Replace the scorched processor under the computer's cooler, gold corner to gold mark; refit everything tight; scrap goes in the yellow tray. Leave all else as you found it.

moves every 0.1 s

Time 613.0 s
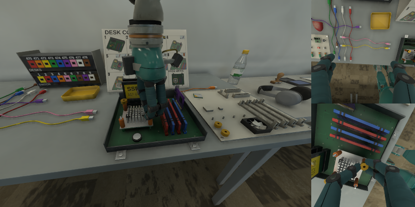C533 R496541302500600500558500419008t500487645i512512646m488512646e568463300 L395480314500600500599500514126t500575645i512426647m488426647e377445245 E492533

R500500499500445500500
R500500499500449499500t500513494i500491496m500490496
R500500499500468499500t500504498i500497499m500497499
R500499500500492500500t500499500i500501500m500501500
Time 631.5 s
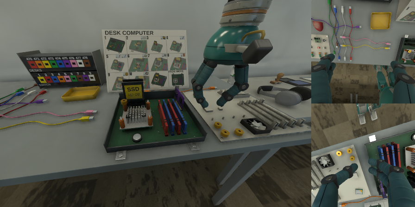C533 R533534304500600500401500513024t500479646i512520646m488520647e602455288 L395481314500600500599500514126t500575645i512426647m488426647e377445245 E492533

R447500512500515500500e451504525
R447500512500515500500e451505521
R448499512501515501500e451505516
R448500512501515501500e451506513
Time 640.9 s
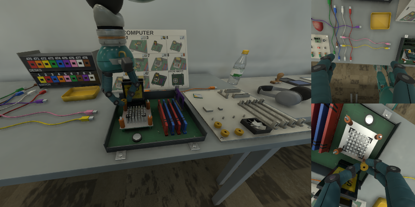C533 R476542318500600500419500441012t500485645i512514646m488515646e546467299 L395480314500600500599500514126t500575645i512426647m488426647e377445245 E492533

R500500499500548500500t500498500i500503500m500503500e499497500
R500500499500558500500
R500500499500560501500t500499499i500501500m500501500
R500501499500561501500e500498500
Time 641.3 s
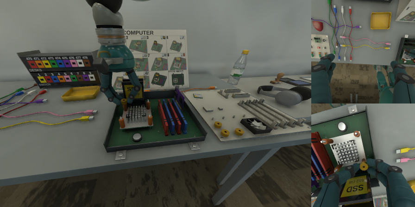C533 R476542318500600500400500503016t500483646i512516646m488517646e546466299 L395480314500600500599500514126t500575645i512426647m488426647e377445245 E492533

R500501499500556500500t500504500i500498501m500497500
R500500499500535500500t500503501i500497501m500496501
R500500499500514500500t500503501i500496501
Rt500498500i500498500m500501500
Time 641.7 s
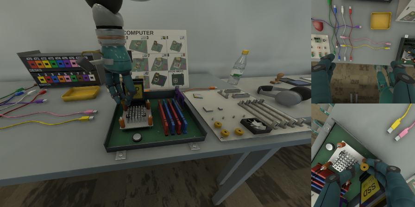C533 R476542318500600500422500563013t500485646i512515647m488516647e546465299 L395480314500600500599500514126t500575645i512426647m488426647e377445245 E492533

Rt500506497i500495498m500495498
Rt500513494i500491496m500490496
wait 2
Rm500490496
R500500501500497500500
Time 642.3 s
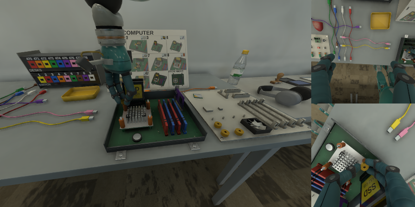C533 R476542317500600500423500564010t500487645i512513646m488515647e546465299 L395480314500600500599500514126t500575645i512426647m488426647e377445245 E492533

R500500501500481500500t500512495i500492497
R500500501500465500500
R500499501500457500500t500513494i500491496m500490496e500499500
R500499501500455500500t500513495
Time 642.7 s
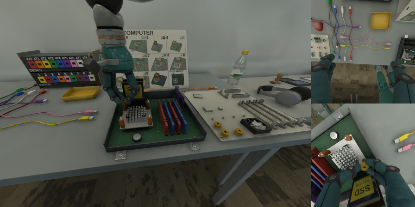C533 R476542318500600500403500526009t500487645i512512646m488513646e546466299 L395480314500600500599500514126t500575645i512426647m488426647e377445245 E492533

R500500501500454499500i500492497
R500500501500454499500
R499499501500454500500e499499500
R499500501500458500500t500509496i500494498m500493498
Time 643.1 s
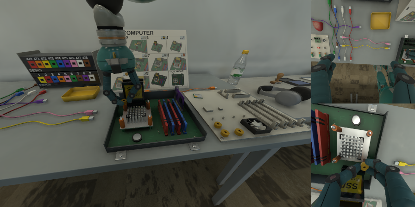C533 R476542318500600500405500468009t500487645i512512646m488513646e547467299 L395480314500600500599500514126t500575645i512426647m488426647e377445245 E492533

R499500500500473500500t500503499i500498499m500498499
R499500500500494500500t500499500i500501500m500501500
R499500499500523500500t500498500i500502500m500502500
R500500499500547500500t500497500i500503500m500503500e499497500
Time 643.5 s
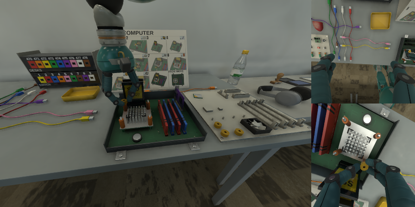C533 R476542318500600500417500444012t500485645i512513646m488515646e546467299 L395480314500600500599500514126t500575645i512426647m488426647e377445245 E492533

R500500499500559501500i500503500m500503500
R500500499500560501500i500503500
R501500499500560500500t500498500m500501500e499498500
R500500499500556500500t500504500i500497500m500496500
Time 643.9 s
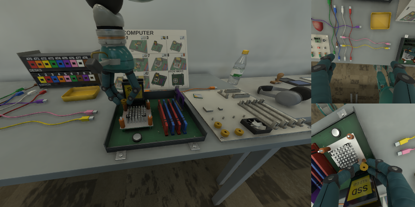C533 R476542318500600500407500536018t500482645i512517646m488518646e546466299 L395480314500600500599500514126t500575645i512426647m488426647e377445245 E492533

R500500499500536500500t500505500
R500501499500514500500t500505500i500496500m500496500
R500500500t500500499i500496500m500501500
R500500500500496500500t500506498i500496499m500496499
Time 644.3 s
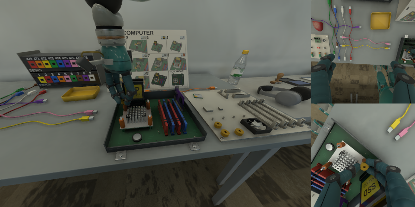C533 R476542318500600500423500564012t500485646i512514647m488515647e546466299 L395480314500600500599500514126t500575645i512426647m488426647e377445245 E492533

R500500500500475500500t500512495i500493497m500491497
R501500501500452500500t500510496i500494497m500492497e501499500
R500500501500442500500t500510496i500493497m500492497
R500499501500440499500t500511495
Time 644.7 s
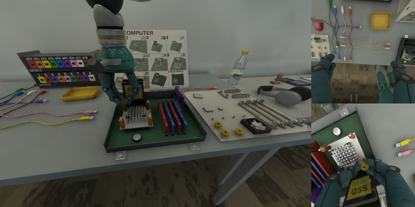C533 R476542318500600500402500522010t500487645i512513646m488514646e547466299 L395480314500600500599500514126t500575645i512426647m488426647e377445245 E492533

R499500501500440499500t500512494i500491496m500491496
R499500501500443499500t500508497i500494498m500494498e499500501
R499499500500464500500t500503499i500498499m500498499
R499499500500490500500t500499500i500501500m500501500
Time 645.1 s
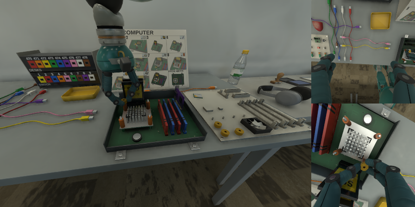C533 R476542318500600500419500441010t500486645i512513646m488514646e546466299 L395480314500600500599500514126t500575645i512426647m488426647e377445245 E492533

R500499499500522500500t500498500i500503500m500503500
R500500499500547500500t500497500i500504500m500504500e499498499
R500500499500559501500
R500500499500561501500i500502500m500501500
